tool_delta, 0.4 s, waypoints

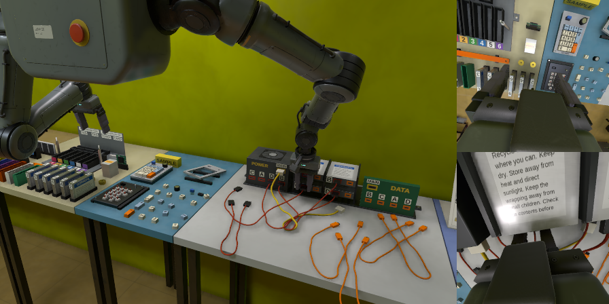R 273 542 1059, 9 98 19, 91 0 -40, 29. L -488 369 1177, 11 97 24, 91 0 -40, 94. Base. Camera 593, 0 36 93, 100 -1 0

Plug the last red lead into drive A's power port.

R498500490500500500506 L500500500 B500500500
